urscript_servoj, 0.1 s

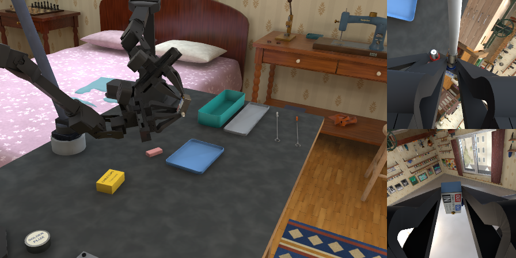R joints 72 26 112 -136 67 163, 349 3 981, 84 52 15, -54 82 20, 24. L joints 72 15 86 -53 60 12, 352 28 1020, 78 -16 -61, 63 24 74, 10. Camera 676 -846 1373, -28 86 -43, 94 33 4
servoj([1.2606, 0.4504, 1.9554, -2.3686, 1.1692, 2.8482]) # right
rq_move(163) # right
servoj([1.2552, 0.2678, 1.4934, -0.9189, 1.0508, 0.2036]) # left
rq_move(215) # left

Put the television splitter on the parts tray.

rq_move(201) # right
servoj([1.2574, 0.2697, 1.4935, -0.9262, 1.0539, 0.2051]) # left
rq_move(253) # left
